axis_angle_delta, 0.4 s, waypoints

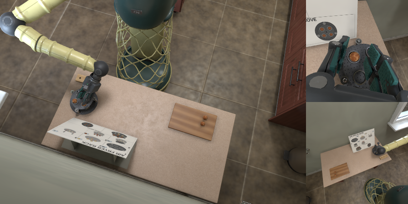R 670 -223 146, 56 -42 -72, -60 -80 0, 42. Camera 1051 211 1442, -32 -3 -95, -18 98 3

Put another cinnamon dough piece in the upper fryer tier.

position: -1.1 15.2 -0.6; rotation: -0.06 -0.13 0.99 14.4
